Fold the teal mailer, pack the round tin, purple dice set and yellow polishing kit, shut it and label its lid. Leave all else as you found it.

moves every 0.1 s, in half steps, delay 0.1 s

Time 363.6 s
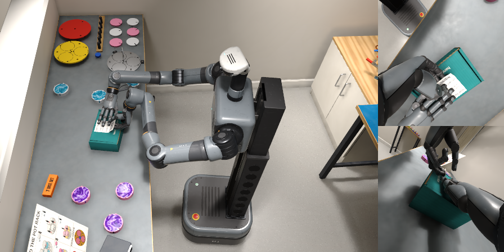C552 R416879558493595471483470406029t558603574i533643596m506654600r478645597e507836599 L424859534413550502451414513024t517471624i525431626m506432626r487460567e487818459

Ri499493507m500490510r501494505 Lt499506500
Rr501494506 Lt499505500
Ri499492508m500490510 L494504501
Rm500490510r501493507
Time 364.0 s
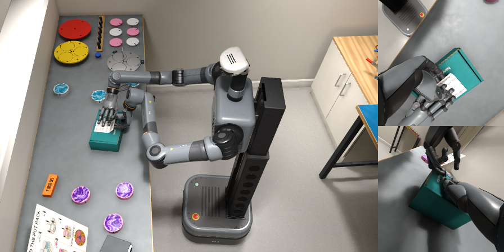C552 R416879558493595471483470406029t558603574i533642596m506654600r478644597e507836599 L425859534413550502451414513030t516479624i525432626m506433626r487460567e487818459

L494504501
Rm500490511r501493507
Rm500489511r501493507
Rm500490510
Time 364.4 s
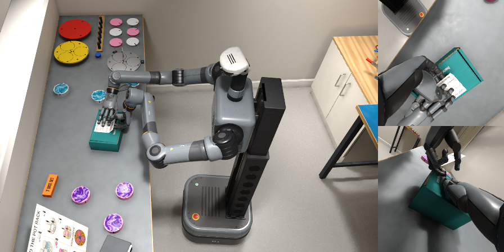C552 R416878558493595471483470406028t558603574i533642597m506653601r478643597e507836599 L424859534413550502451414513032t515480624i525432626m506433626r487460567e487818459

Rm500490510r501493507 L500502500
Rm500490510 L508502500
L515500499
L515500497
